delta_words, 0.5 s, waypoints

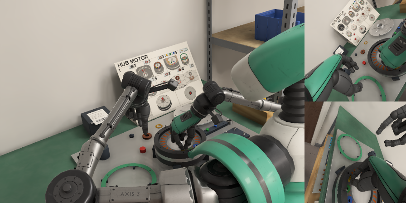R 47 636 861, -2 99 12, -99 -1 -12, 0, tips 15 39 124, 17 50 125, 7 44 72, -10 40 64, -21 39 58. L -76 527 838, 0 100 -1, 17 -1 -99, 36, tips 15 -21 124, 24 -73 125, 6 -72 125, -10 -40 66, -21 -39 60. Base. Camera 742, -4 46 88, 100 9 0

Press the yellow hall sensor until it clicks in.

R right 2 down 12 away 4 tipright 1t500505498i500497499m500500497r500501497l500501498 L left 1 away 2 tipaway 0 close 1t500501500i500500500m500500501r500500499l500501501 B501501500
